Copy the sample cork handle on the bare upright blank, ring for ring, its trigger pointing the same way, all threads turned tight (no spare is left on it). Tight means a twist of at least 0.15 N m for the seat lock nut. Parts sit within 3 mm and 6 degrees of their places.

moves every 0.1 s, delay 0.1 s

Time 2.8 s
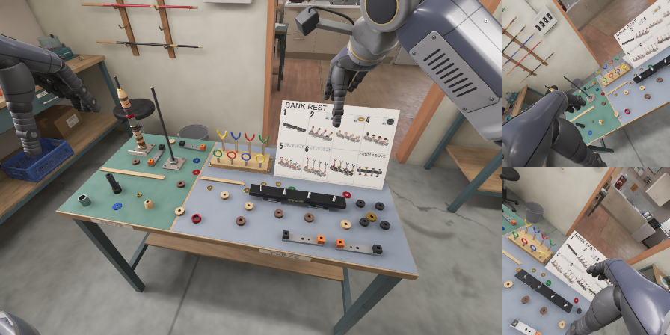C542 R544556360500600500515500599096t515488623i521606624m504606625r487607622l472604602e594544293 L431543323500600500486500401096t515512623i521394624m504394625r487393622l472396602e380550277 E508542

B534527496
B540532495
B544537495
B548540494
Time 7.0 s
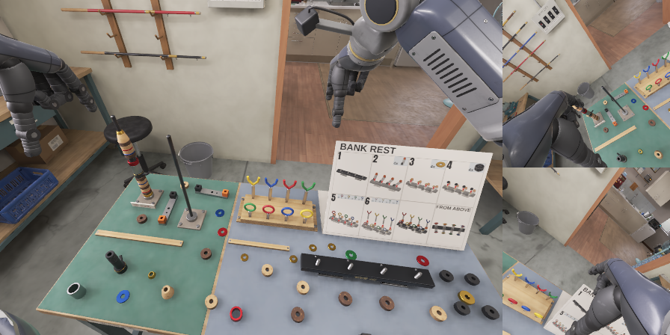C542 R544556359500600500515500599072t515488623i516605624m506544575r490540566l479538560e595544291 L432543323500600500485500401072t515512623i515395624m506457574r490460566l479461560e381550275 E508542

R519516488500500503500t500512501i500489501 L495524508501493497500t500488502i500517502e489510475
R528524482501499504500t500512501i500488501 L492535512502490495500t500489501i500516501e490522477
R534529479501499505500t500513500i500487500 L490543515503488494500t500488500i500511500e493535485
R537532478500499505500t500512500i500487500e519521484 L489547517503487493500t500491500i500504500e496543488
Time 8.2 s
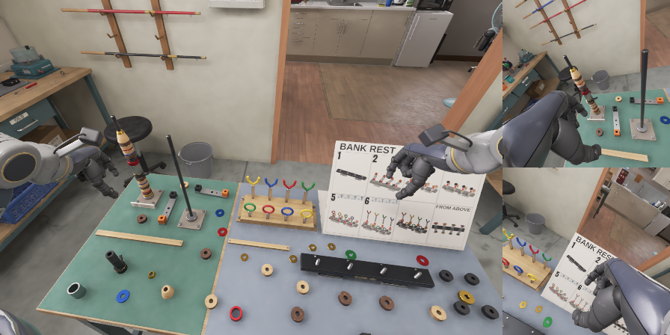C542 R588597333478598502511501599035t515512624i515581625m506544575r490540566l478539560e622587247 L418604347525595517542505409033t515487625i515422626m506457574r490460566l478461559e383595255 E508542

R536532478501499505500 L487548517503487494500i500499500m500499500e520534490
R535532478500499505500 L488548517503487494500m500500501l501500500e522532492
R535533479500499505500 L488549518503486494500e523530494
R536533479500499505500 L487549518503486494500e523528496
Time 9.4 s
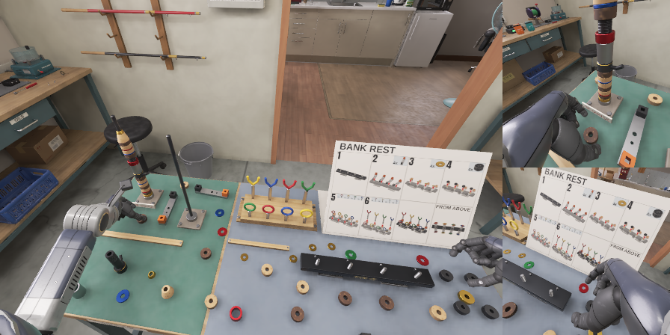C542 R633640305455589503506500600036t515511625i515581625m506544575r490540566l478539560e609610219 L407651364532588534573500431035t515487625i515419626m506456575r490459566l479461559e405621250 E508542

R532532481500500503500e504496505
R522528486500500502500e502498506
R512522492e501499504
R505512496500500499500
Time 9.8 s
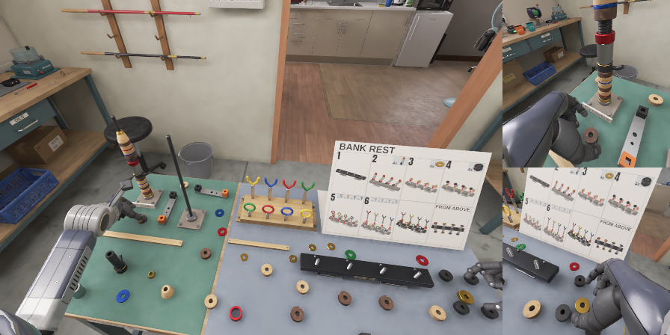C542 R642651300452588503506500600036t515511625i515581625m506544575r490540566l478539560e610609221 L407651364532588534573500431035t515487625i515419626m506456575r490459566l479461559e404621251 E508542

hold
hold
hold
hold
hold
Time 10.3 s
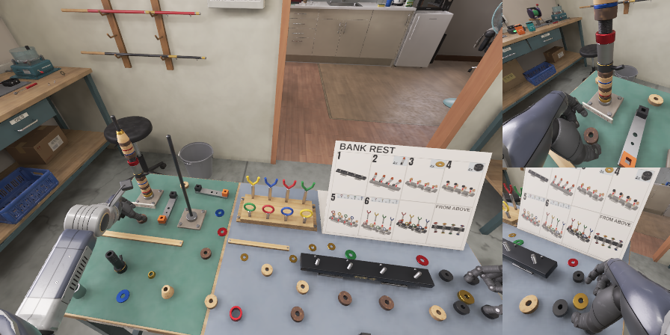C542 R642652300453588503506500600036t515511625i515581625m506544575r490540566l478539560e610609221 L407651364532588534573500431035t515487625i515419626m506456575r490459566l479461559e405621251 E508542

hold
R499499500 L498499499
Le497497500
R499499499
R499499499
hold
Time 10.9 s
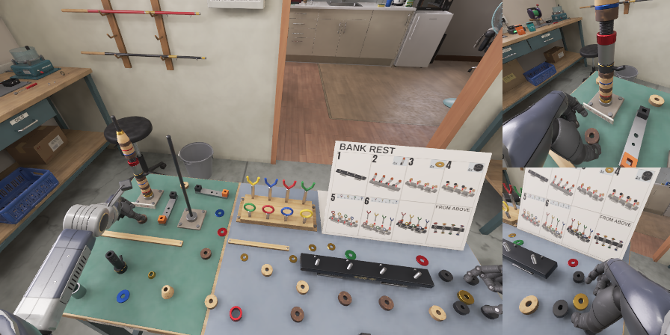C542 R642652300453588503506500600036t515511625i515581625m506544575r490540566l478539560e610609221 L407651364532588534573500431035t515487625i515419626m506456575r490459566l479461559e404621250 E508542

R499503499t500503500i500498501 L501506500t500495500i500505500
R499510500t500507499i500494500m500500498r500500499l501500499 L501517499
R499516501t500502500i500499500m500500499r500501500l501500500 L501522499t500495500i500505500
R499517501t500506499i500495499m500500499r500500499l500500499 L500518499t500496500i500505500
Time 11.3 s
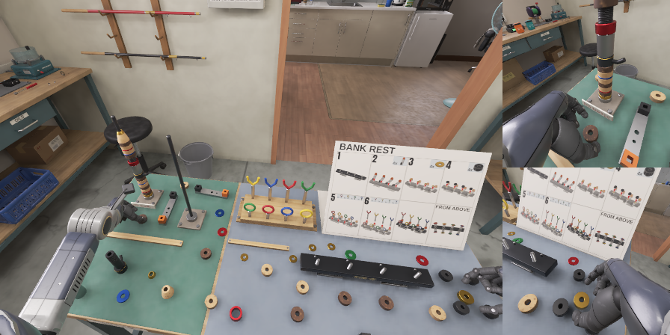C542 R641656300453588503506500600030t515516624i515577625m506544573r490540566l479539559e609610222 L407657364532588534573500431028t515483625i515423626m506456575r490459566l479461559e406623250 E508542

R499514500t500501500i500499500m500500501r500500501l500500501 L500512499t500496500i500506500
R499510499t500503500i500496500r500499500l500499500 Lt500496500i500506500
R499505499t500499500i500501500r500500501l500500501 Lt500495500i500506500
R499502499i500501500 Lt500495500i500506500
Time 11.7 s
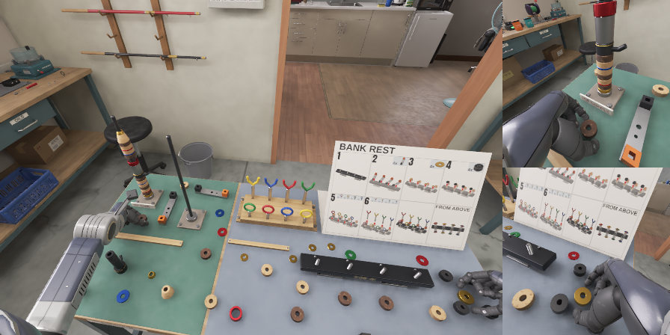C542 R642660300453588503506500600027t515518624i515576625m506544574r490540566l478539560e608611224 L408660364532588534573500431019t515478625i515431626m506456575r490459566l479461559e408623250 E508542

R499502499 Lt500495500i500506500
Lt500498500i500504500
Rt499498501 Lt500495499i500505499m500500499r500500499
R499502499 Lt500490497i501509497m500500497r500500497l500500498
L500493499t500487497i501512496e494497500
L500481499500501500500m500500497r500500497l500500497
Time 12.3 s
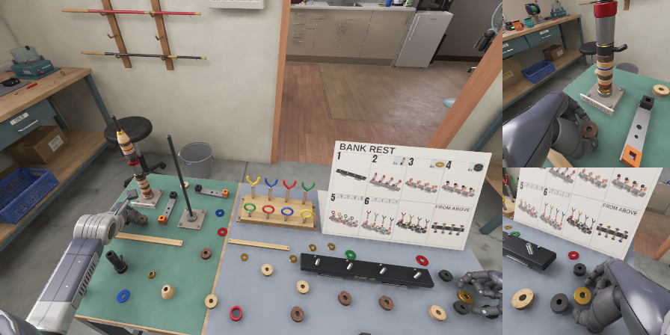C542 R642660300453588503506500600027t516518624i515577625m506544574r490540566l478539560e609611224 L408660364532588534573500431016t515476624i515434626m506456573r490459564l479461558e407623250 E508542

L500468499500504500500t501487497i502512497m500500497r500500497
Rt498498500 L502456498500507500500i502512497m500500497l501499498
Rt498497500 L503449496500509500500m500500497r500500497l501499498e475478505
L505447495500510500500e473475505
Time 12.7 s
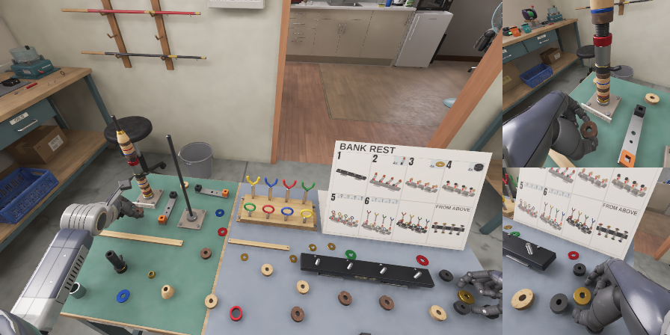C542 R642660300453588502506500600028t516518624i515577625m506544574r490540566l478539560e609611224 L409641363535588531566500425015t515475624i515434625m506456569r490459561l479460555e399616251 E508542

L505447495500510500500m500500497r500500497l500500498e476475507
L507448494500510499500e478475508
Rt498497500 L507448494500510499500m500500497r499499497l500500498e479473509
L507448494500510500500e481472511
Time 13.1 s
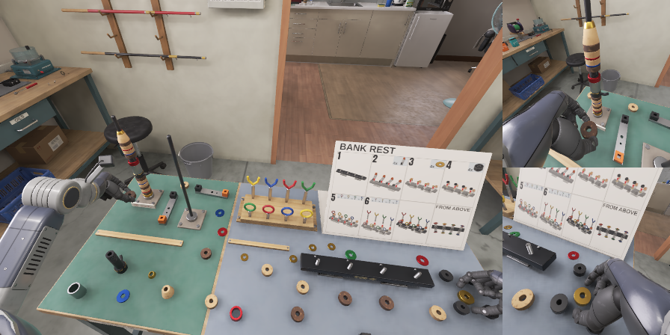C542 R642660300453588503506500600028t516517624i515577625m506544574r490540566l478539560e609611224 L411621361539588526556500417015t515475624i515434625m506456566r491459558l479460553e389605254 E508542

Rt497497500 L507448494500510500500m500500497l500499498e483471512
L507448493500510500500e484470512
L507448493500511500500m500499498r500499499l500499499e486469513
L507448493500510499500e488468514
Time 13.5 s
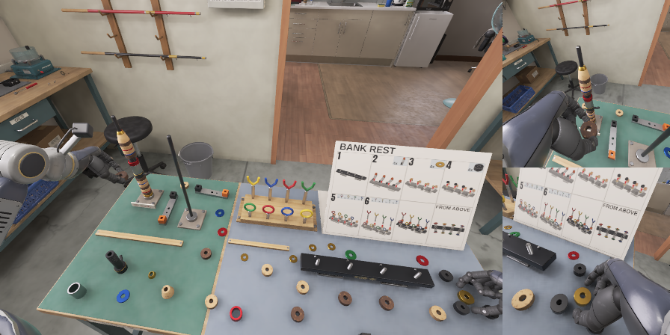C542 R642660300453588503506500600028t515517624i515577625m506544574r490540566l478539560e609611224 L414598358542588520543501410015t515475624i515434625m506456563r490459557l478459551e382592260 E508542

L507448494500509499500e490468515
Rt497496500 L509449495500509500500e493468517
Rt497496501 L511457496500507500500e496472516
L514471499e498479513
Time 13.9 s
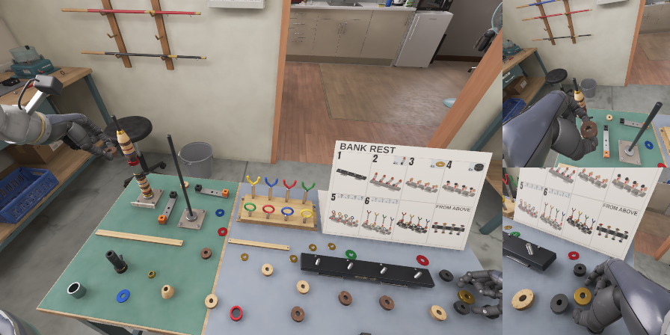C542 R642660300453588503506500600028t515517624i515577625m506544574r490540566l478539560e609611223 L419574356545588514529500404016t515475624i515434625m506455562r490458556l478458551e379578266 E508542

L512484500
hold
Rt497496500 L501498499
hold
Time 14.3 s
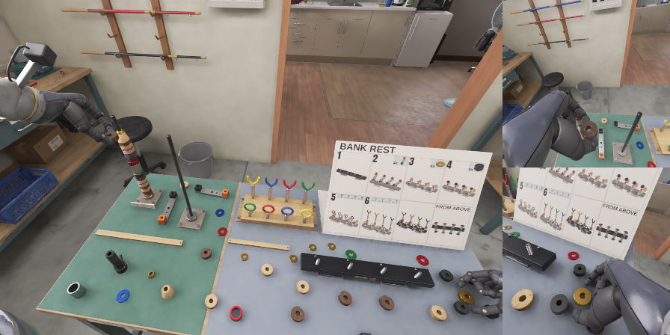C542 R642660300453588502506500600028t515517625i515577625m506544574r490540566l478539560e609610223 L422570356545588513528500404016t515475624i515434625m506455562r490458556l478458551e379575269 E508542

hold
R499501498t499505499i500496500
R499499498
Rt500505499i500496500
R500498499t501504500i500496500
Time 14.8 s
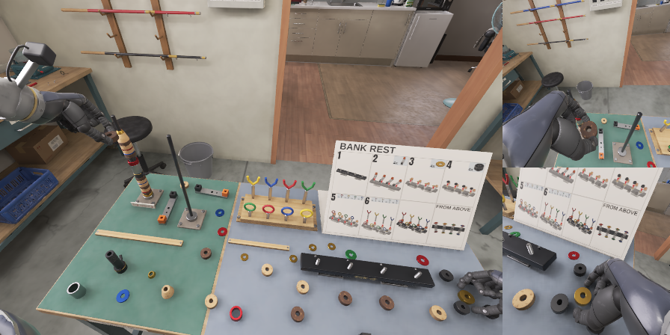C542 R641659300453588502506500600023t514521624i515573625m506544574r490540566l478539560e608611223 L421570356545588514528500404016t515475624i515434625m506455562r490458556l478458551e379575269 E508542

Rt501503500i500496500
Rt500503500
Rt500503500i500496500
Rt500503500
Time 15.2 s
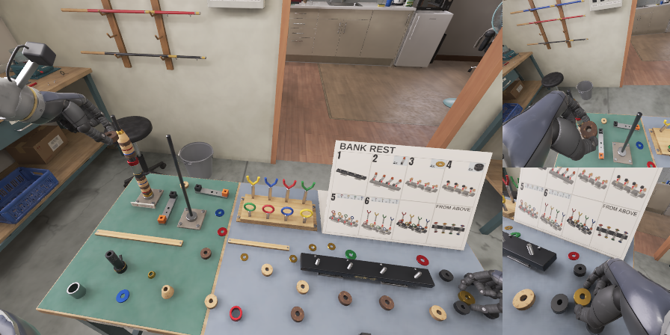C542 R641659300453588503506500600017t515524624i515569625m507544574r490540566l478539560e608611223 L421570356545588514529500404016t515475624i515434625m506455562r490458556l478458551e379575269 E508542

Rt500501500i500499500
Rt500505499i500495499m500500498r500500498l501500498
Rt501510498i501490498m500500497r500500497l501500497
Rm500500497
Rt501512497i502489497m500500497r500500497l501500497
Rm500500497r500500497
Rm500500497l501500498
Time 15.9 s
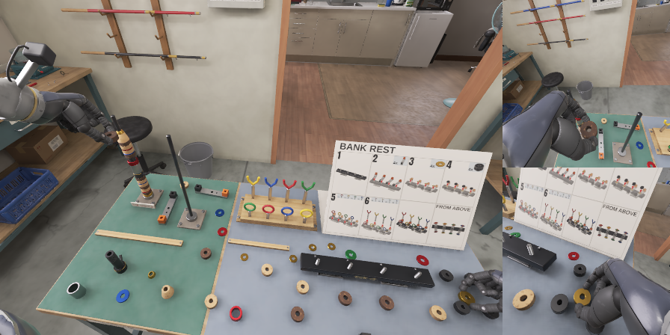C542 R641659300453588503506500600015t515526624i516568625m507544569r490540561l479539555e608611223 L421570356545588514528500404016t515475624i515434625m506455562r490458556l478458551e379575269 E508542

Rt500509498i500491498m500500497r500500497l500500498
Rt500505499i500494499m500500497l500500498
R499498500t500504499i500495499m500500497r500501498l500501498
R498487500l500501499
R496474500m500501500r499502499
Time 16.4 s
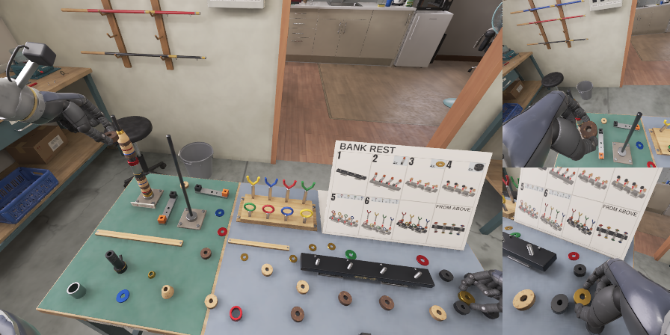C542 R641658300453588503506500600014t515526624i515567625m507544566r490540559l479540553e609610223 L421570356545588514528500404016t515475624i515434625m506455562r490458556l478458551e379575269 E508542

R486463504t500503500m500500501e501496490
R474459508t500503500i500498500e498499489
R462466511t500501501i500500501m499499509r500499507l500499507e494505491
R455474514t499501501i499500501e491509495
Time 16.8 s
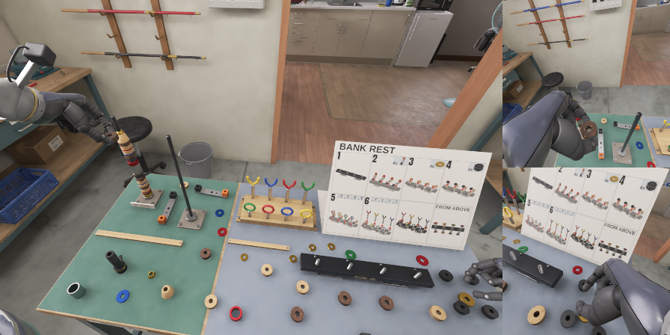C542 R633643303454589503506500600007t515531623i516563624m507544566r490542559l479540553e607611218 L421570356545588514529500404016t515475624i515434625m506455562r490458556l478458551e379575269 E508542

R452478516t500501501i500499501r500499506e490509499
R456481514t500503500i500497500m500501502e492507501
R474489508t500504500i500496500
Rt500504500i500495500 Lt502488497r500499500
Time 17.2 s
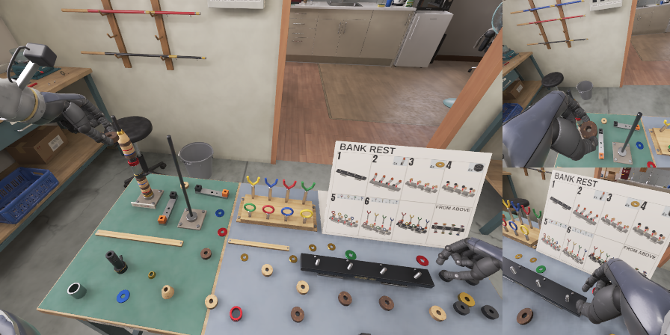C542 R614634310454589503506500600005t515533624i516562625m506543574r490540566l478539560e604614218 L421570356545588514528500404016t515475624i515434625m506455562r490458556l478458551e379575268 E508542

Rt500503500i500496500
Rt500504500i501495500
Rt500504500i501495500
Rt500504500i501495500
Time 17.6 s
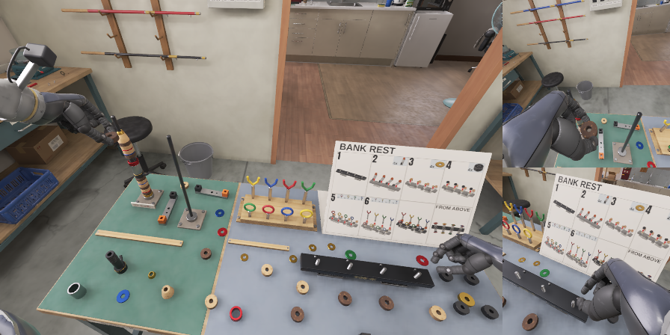C542 R614634310453588503506500600000t515537624i516557626m506544575r490540566l478539560e604614218 L421570356545588514528500404016t516475624i515434625m506455562r490457556l478458551e379575268 E508542

Rt499504500i500495500
R504502497500500499500t500491500i499509500
R514507493500500497500t500482500i499518499
R526512489500500495500t500474500i499526499
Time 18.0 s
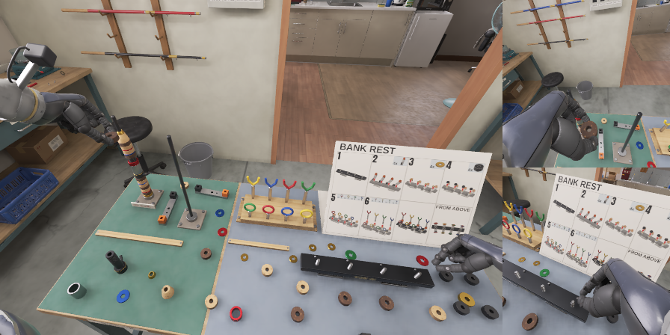C542 R617636309455589503506500600005t515532624i516560626m506544575r490540566l478539560e604614217 L421570356545588514528500404016t516475624i515434625m506455562r490457556l478458551e379575268 E508542

R536517485500500493500t500479500i499522500
R541521483500500492500
R541523483500500492500e505494497
R535522486500500494500i500501500e505494498
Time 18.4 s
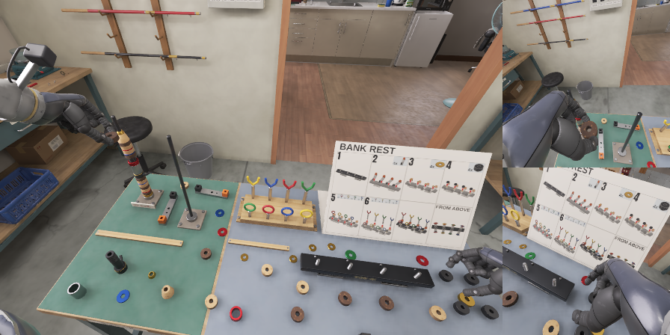C542 R634645302465594502506500600036t515512624i515582626m506544575r490540566l478539560e605612216 L421570356545588514528500404016t516475624i515434625m506455562r490457556l478458551e379575268 E508542

R524521490e503497501
R513516494500500498500
R505507497
hold
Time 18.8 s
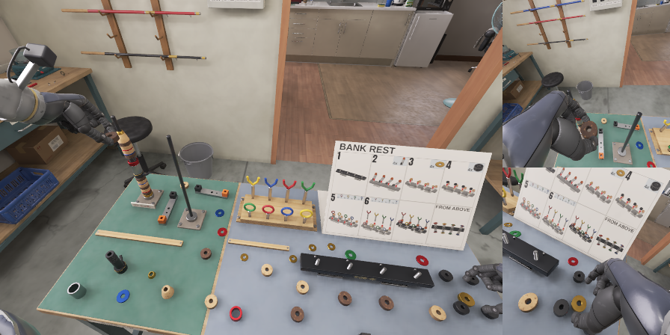C542 R641651299467595502506500600036t515511624i515582626m506544575r490540566l478539560e606612217 L421570356545588514528500404016t516475624i515434625m506455562r490457556l478458551e379575268 E508542

hold
hold
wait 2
R500500498
hold
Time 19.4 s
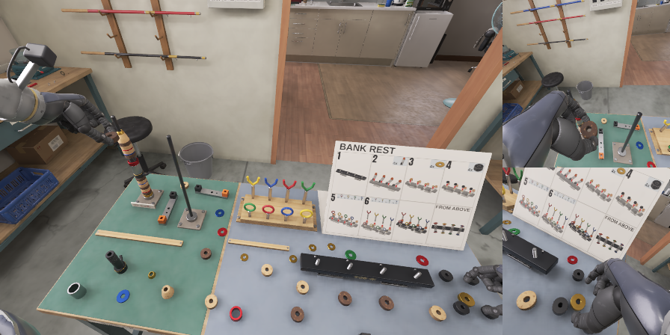C542 R641651299468595502506500600036t515511624i515582626m506544575r490540566l478539560e606612216 L421570356545588514529500404016t516475624i515434625m506455562r490457556l478458551e379575268 E508542

hold
hold
R499507500t500501500i500499500
R499514500t500506500i500495500m500500499r500500499l501500499
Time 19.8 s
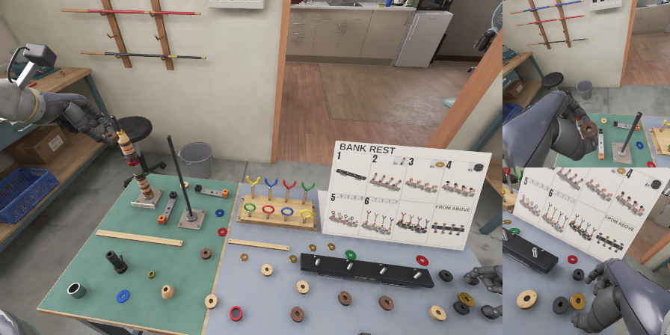C542 R641653299468595502506500600036t515512624i515582626m506544575r490540566l478539560e606612217 L421570356545588514528500404016t516475624i515434625m506455562r490457556l478458551e379575268 E508542

R499517500t500504500i500497500r500500501l501500500
R499516499i500497500r501500500
R499512499t500507499i500493499m500500498r500500499l500500498 Lt500488498
R500508499t500501500i500497500m500500501r500500499l500500499
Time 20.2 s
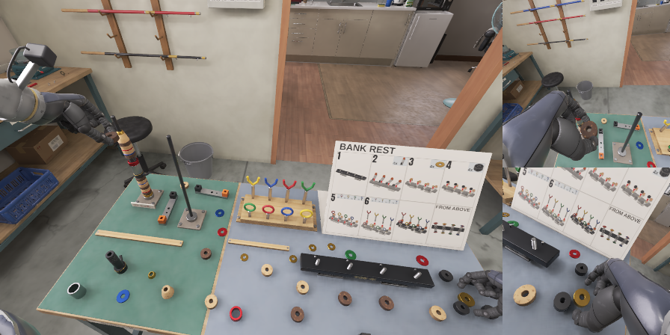C542 R641660299468595502506500600026t515518624i515575625m506544573r490540565l479539559e604614218 L421570356545588514529500404016t516475624i515434625m506455562r490457556l478458551e379575268 E508542

R500504499t500506499i500493499m500500499l500500499
Rt499498500i500503500m500500501r500500501l500500501
Rm500500501
R500502500500500501500
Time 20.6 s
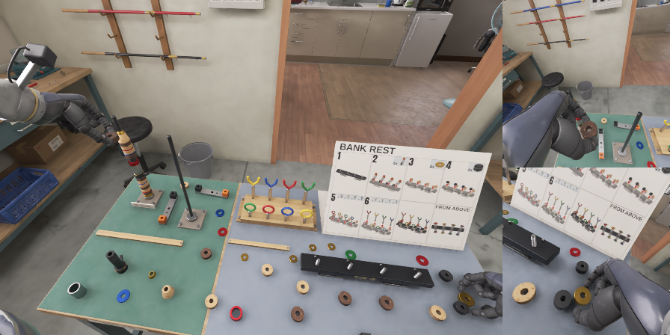C542 R641660299468595502506500600026t516518624i515575625m506544574r490540566l479539559e604614218 L421570356545588514529500404016t515475625i515434625m506455562r490457556l478458551e379575269 E508542

hold
hold
R499501498501500500500t499503501i500497501
R499500498503500500500t499504500i500496500
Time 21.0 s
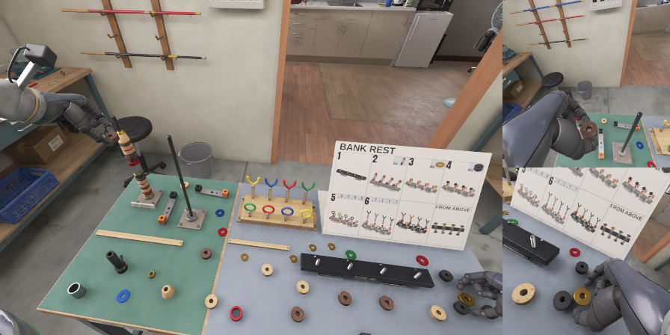C542 R641660299468595503506499600026t516518624i515575626m506544574r490540566l479539559e604614218 L421570356545588514528500404016t515475625i515434625m506455562r490457556l478458551e379575269 E508542

Rt499505500i500495500
Ri500494500
Rt500505500
Ri500495500
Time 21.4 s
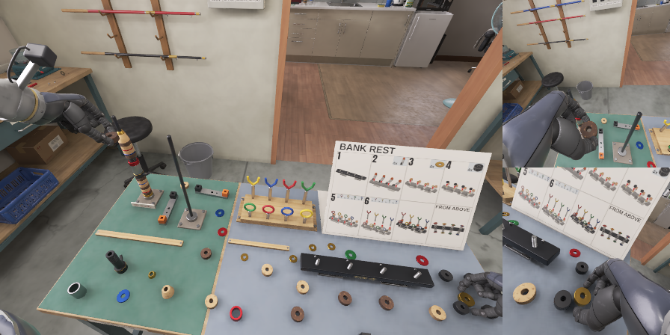C542 R641660299467594504506498600021t516520624i515569626m506544574r490540566l479539559e604615218 L421570356545588514528500404016t515475625i515434625m506455562r490457556l478458551e379575269 E508542

Ri500494500
Rt499505500i500494500
Rt499502500i499499500
Rt499506499i500496498m500500499
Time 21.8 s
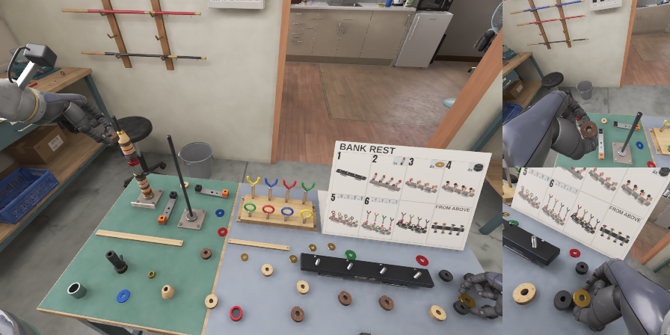C542 R641660299467594504506498600019t516521625i515566626m506544574r490540566l479539559e604615218 L421570356545588514529500404016t515475625i515434625m506455562r490457556l478458551e379575269 E508542

Rt500510498i501492497m500500497r500500498l500500498
Rt500514497i502488497r500500497l501500497
Rt500513497i502490497m500500497
Rm500500497r500500497l501501497
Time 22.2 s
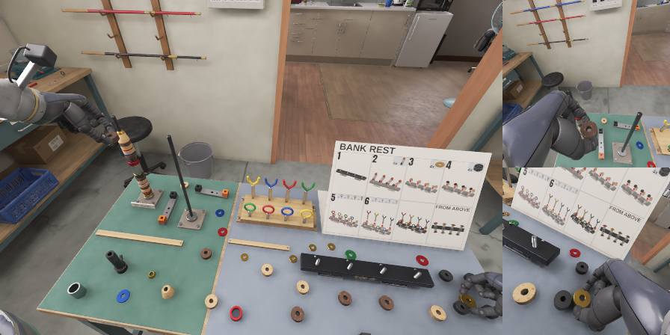C542 R641660299467594504506498600018t516522624i516565625m506544571r490540563l479539557e604615218 L421570356545588514528500404016t515475625i515434625m506455562r490457556l478458551e379575269 E508542

Ri501489497m500500497r500500497
Rm500500497l500500498
Ri501490498m500500497r500500497l500500498
R500499500
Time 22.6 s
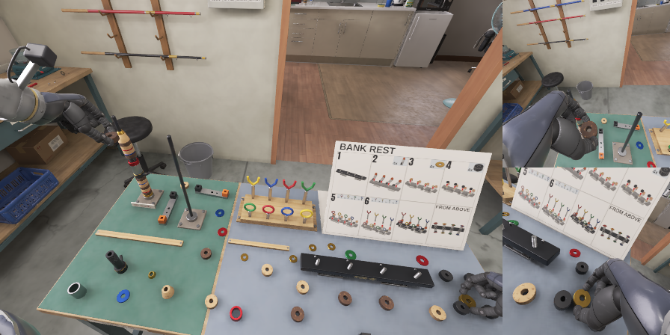C542 R641660299467594504506498600018t516522624i515565625m506544568r490540560l479540554e604615218 L421570356545588514529500404016t515475625i515434625m506455562r490457556l478458551e379575269 E508542

R499488500m500500497r500501497l500501498
R496474502t500511498i501491497m500500497l500501498
R487463507t500507499i501494498e505494494
R475459513t500506500i501495499m500501500r499502500e504494495
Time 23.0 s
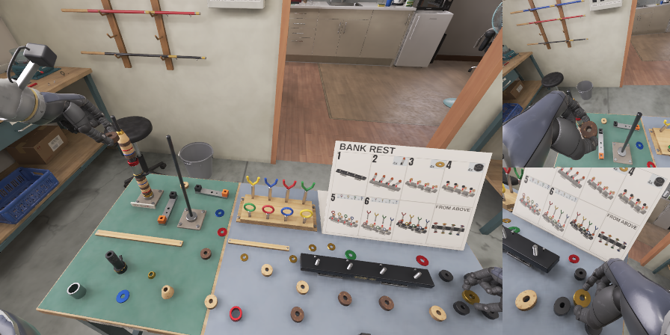C542 R638650301468594504506497600018t515522624i515565625m506544564r490541557l478541552e605613216 L421570356545588514528500404016t515475625i515434625m506455562r490457556l478458551e378575268 E508542

R466465519t500506499r499501501l500500501
R459473524t500508499i500493499m500500501
R456478526i501491498r500501500
R456479526t500509498i501490497m500500499r500501499l500500499e502501510
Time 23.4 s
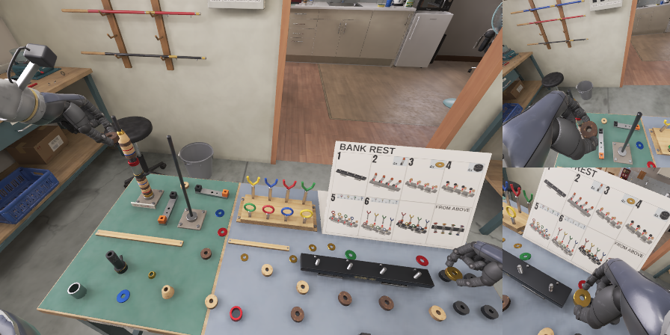C542 R619636313468595504506498600018t515522624i515566626m506544565r490542558l478541553e605614218 L421571356545588514529500404016t515475625i515434625m506455562r490457556l478458551e379575268 E508542

R455480524t501511498i502489497r500501498e504499512
R454479522500500500500t501512498i502488497m500501498e504498515
R453479521l500501499e505497518
R453480520e506496520
